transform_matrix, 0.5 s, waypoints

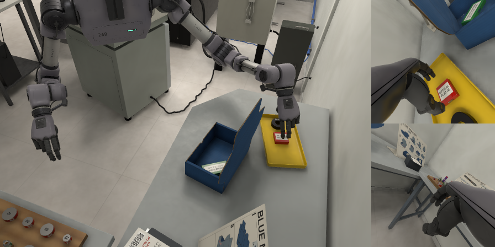R 448 -318 883, 33 2 -94, 94 1 33, 54, tips 15 12 124, 24 81 125, 5 81 125, -11 40 66, -27 37 59. L 585 549 868, 12 21 -97, -92 39 -3, 68, tips 15 -6 124, 24 -88 125, 5 -89 125, -11 -40 66, -27 -37 60. Base. Camera 1211 -84 1695, -67 23 -71, 31 95 1
right matrix: -0.014 0.943 0.333 0.448 1.000 0.009 0.015 -0.318 0.011 0.333 -0.943 0.883; gripper: 0.054; thumb: 0.015 0.012 0.124; index: 0.024 0.081 0.125; middle: 0.005 0.081 0.125; ring: -0.011 0.040 0.066; little: -0.027 0.037 0.059
left matrix: -0.369 -0.922 0.120 0.585 -0.898 0.387 0.209 0.549 -0.239 -0.031 -0.971 0.868; gripper: 0.068; thumb: 0.015 -0.006 0.124; index: 0.024 -0.088 0.125; middle: 0.005 -0.089 0.125; ring: -0.011 -0.040 0.066; little: -0.027 -0.037 0.060
base: 0.000 0.000 0.000

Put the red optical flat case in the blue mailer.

left matrix: -0.369 -0.921 0.121 0.590 -0.898 0.387 0.209 0.548 -0.240 -0.032 -0.970 0.821; thumb: 0.015 -0.005 0.124
